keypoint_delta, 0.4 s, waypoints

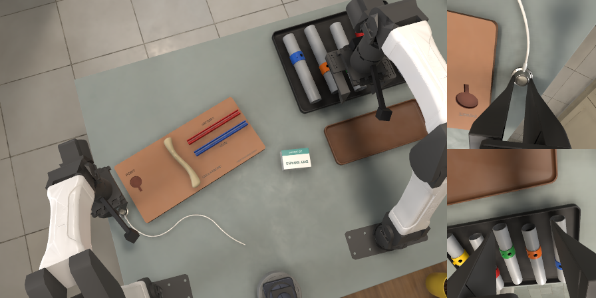R 321 812 322, 4 100 -1, -95 4 -29, 75. L -254 915 58, 2 100 -2, -84 0 -54, 19. Camera 933, 0 97 23, 100 0 0

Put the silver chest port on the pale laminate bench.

L500503499481501492517500514
